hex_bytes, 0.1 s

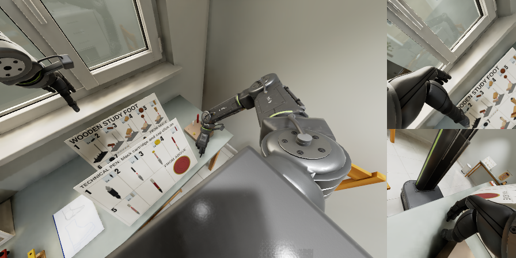R 61 693 336, 0 100 0, -38 0 -92, 30, tips 13 18 105, 20 61 106, 5 61 106, -8 34 55, -18 33 50. L -362 268 295, 0 100 0, 59 0 -81, 81, tips 13 10 103, 18 -89 104, 3 -90 105, -11 -90 102, -24 -88 86. Base. Head -36 55. Camera 711, 0 82 57, 100 0 0

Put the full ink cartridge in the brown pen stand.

800800800800800800A02800800800800800800800800800800800800800800800800800800800800800000800800800800800800800800800800800800800800800800800800800800
